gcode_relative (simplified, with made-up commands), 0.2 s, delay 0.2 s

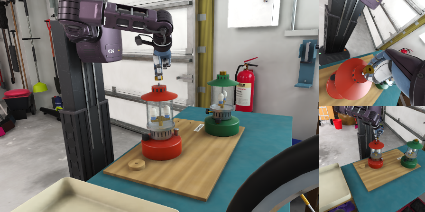R 444 -172 1132, 0 0 -100, -51 86 0, 19, tips 13 23 104, 19 55 106, 5 53 105, -9 36 47, -18 35 42. Base. Camera 870 -968 1281, -46 84 -28, 88 46 -4

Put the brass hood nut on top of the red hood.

G91 G1 X0.0 Y-0.2 Z-0.4 A-0.1 B0.1 C0.0 S4.0
